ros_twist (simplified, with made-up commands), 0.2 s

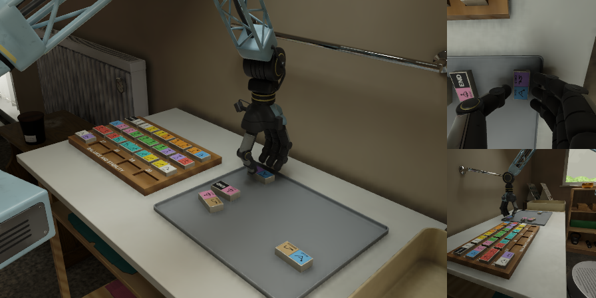R 801 -142 812, 3 -1 -100, 94 -34 3, 40, tips 0 -33 176, 30 31 178, 0 31 178, -30 31 178. Camera -145 -607 1365, 76 47 -44, 53 -85 1

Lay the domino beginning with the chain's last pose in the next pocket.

twist: {linear: {x: 0.001, y: 0.000, z: -0.046}, angular: {x: 0.00, y: 0.00, z: 0.00}}
gripper: {position: 0.040}
thumb: {thumb_x: 0.000, thumb_y: 0.000, thumb_z: 0.000}
index: {index_x: 0.000, index_y: 0.000, index_z: 0.000}
middle: {middle_x: 0.000, middle_y: 0.000, middle_z: 0.000}
ring: {ring_x: 0.000, ring_y: 0.000, ring_z: 0.000}
